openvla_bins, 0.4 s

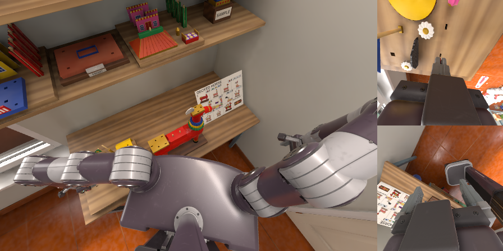R 440 134 656, 1 46 89, -20 87 -44, 94. L -591 365 888, -1 46 89, 50 77 -39, 3. Base. Camera 1044, 0 -46 -89

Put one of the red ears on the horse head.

128 128 128 128 128 128 255 139 76 111 128 128 128 0 128 128 128
